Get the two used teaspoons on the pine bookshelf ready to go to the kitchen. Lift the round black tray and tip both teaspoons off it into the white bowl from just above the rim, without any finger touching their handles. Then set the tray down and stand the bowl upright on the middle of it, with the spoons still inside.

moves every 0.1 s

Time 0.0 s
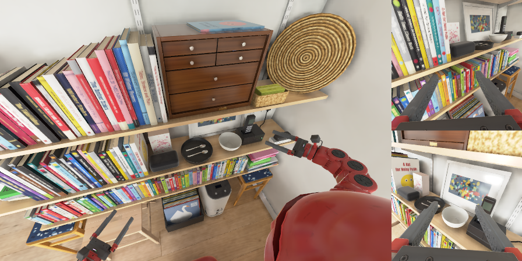C544 R592627371427515566566494575080e613619286 L421676300533515593595498467080e430657198

R499499499500500500460 L500499499
R499507501499500498460e496505504
R499520505496501494460e490510511
R498539510492502489460
R496556515488503484467
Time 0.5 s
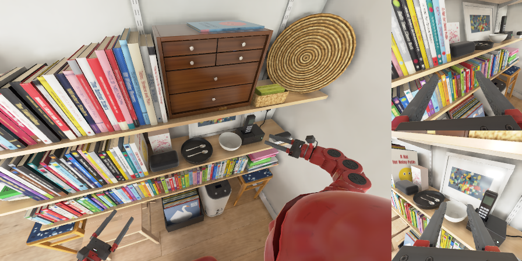C544 R592634374429524566567493574036e611621289 L421676300533515593594498467080e430657198

R493568517486504481500
R490574516485504479500e460515528
R485576513484504478500e444521534
R480575510484504477500
R471573504484505477500
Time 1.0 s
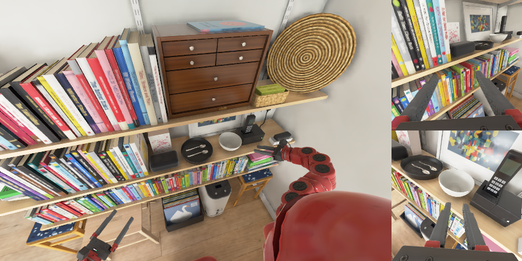C544 R587663380443554561567488573024e596627300 L421676300533515593594498467080e430657198

R462568498484505477500 L499499498
R453559489486505479500 L499499498
R444549482488504481500
R437535477491505483500
R430521473494505487500
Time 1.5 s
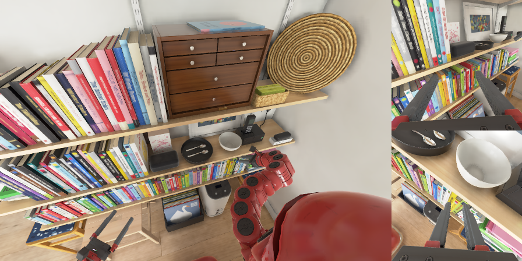C544 R567683376463576554568482571024e558634309 L421676299533515593594498467080e430657198

R426508472496506491500 L500499499
R425496475498506495500e413503471
R423488481
R423482489500502499500e436498471
R421480497500498500500e448497477
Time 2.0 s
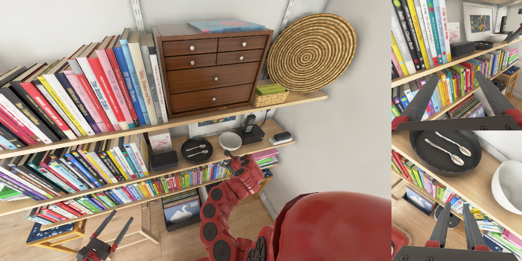C544 R538681369471579555571479568024e525635299 L421676300533515593594498467080e431657198

R418482503499494500500e456495487
R418484508497489499500e464492497
R419488510496485498500
R424491510495483496500
R431495507495482496500
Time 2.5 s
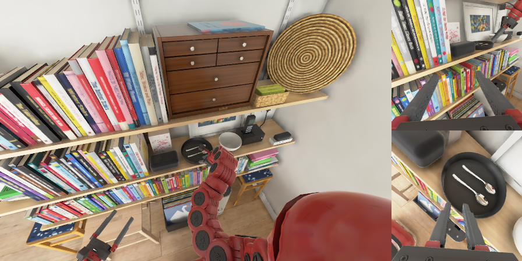C544 R507677372466583545558481579024e510632298 L421676300533515593594498467080e431657198

R440496506496482496500
R452497504497484496500
R465498502497488497500
R479498501
hold
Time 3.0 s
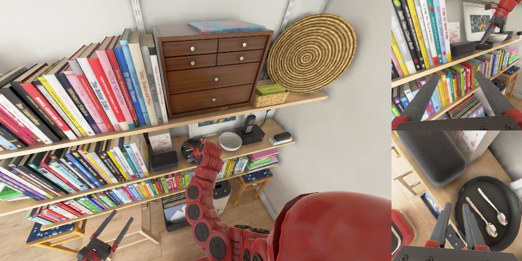C544 R491676373464586535543482589024e505629303 L421676299533515593594498467080e431657198

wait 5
R501498499
hold
hold
R501498499
hold
hold
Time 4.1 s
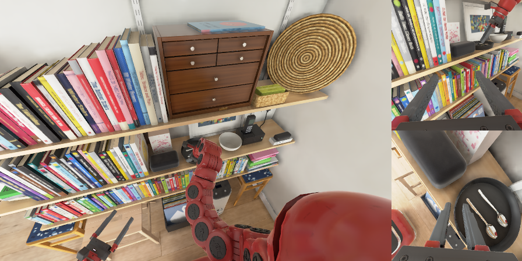C544 R491676373463586535542482589024e505628303 L421676299533515593594498467080e431657198

R501507500
R501516501
R502524502
R502527503
R501524503
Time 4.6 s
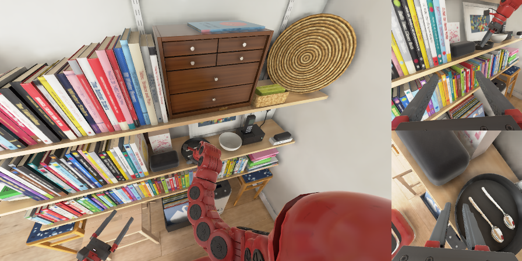C544 R491684374463586534542482589024e506632303 L421676299533515593594498467080e431657198

R501520502
hold
R501506500
hold
hold
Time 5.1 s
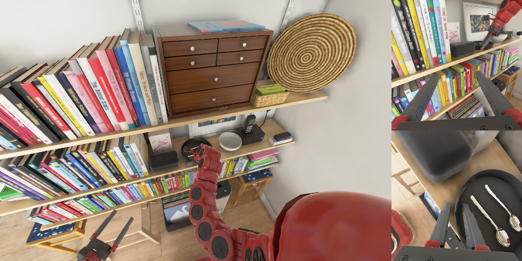C544 R491688375463586535542482589024e508634303 L421676299533515593594498467080e431657198

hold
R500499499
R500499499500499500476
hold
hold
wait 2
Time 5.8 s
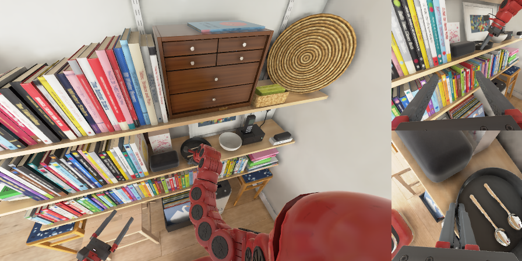C544 R491688375463586535542482589006e508635303 L421676299533515593594498467080e431657198

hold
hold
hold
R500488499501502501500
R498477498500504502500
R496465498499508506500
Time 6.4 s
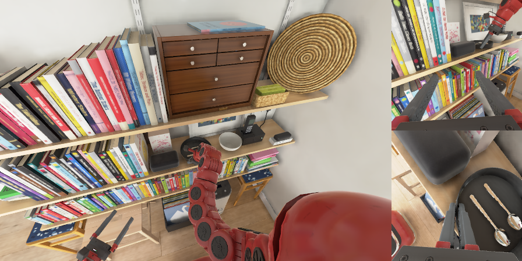C544 R491685374462586535544484588006e507633302 L421676299533515593594498467080e431657198

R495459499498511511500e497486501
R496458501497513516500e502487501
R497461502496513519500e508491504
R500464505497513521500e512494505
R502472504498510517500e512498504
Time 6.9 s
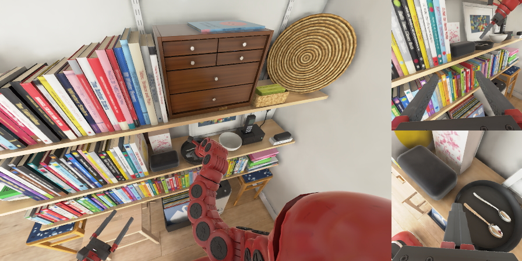C544 R489669375451577540561498580000e508628303 L421676299533515593594498467080e431657198

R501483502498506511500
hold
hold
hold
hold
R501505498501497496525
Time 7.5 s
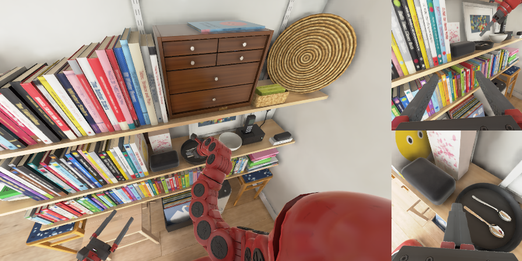C544 R489667376447575540563503577000e510628304 L421676299533515593594498467080e431657198

R502511496502493491500
R503518494503490486500
R504522494504488483500
R504525493504487482500
R505527494504487482500
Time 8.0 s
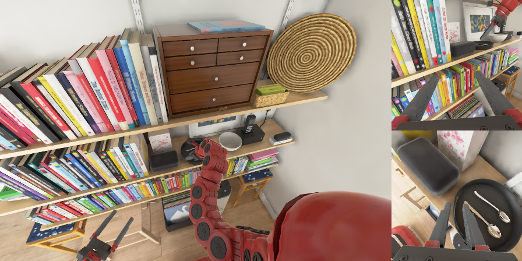C544 R490674374455581537553490584025e509632303 L421676299533515593594498467080e431657198

R504530496503489486500
R504533499502493491500
R504530501501496495500
R504525502
R502515502
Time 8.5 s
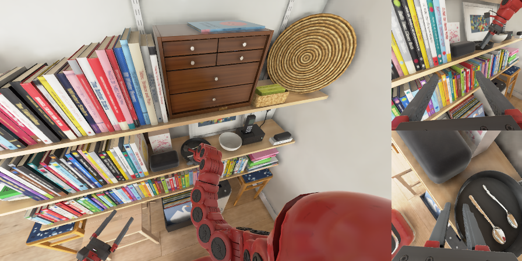C544 R491686374463586535542482589025e510637303 L421676299533515593594498467080e431657198

hold
hold
R501500499
hold
hold
R501499499500500500475
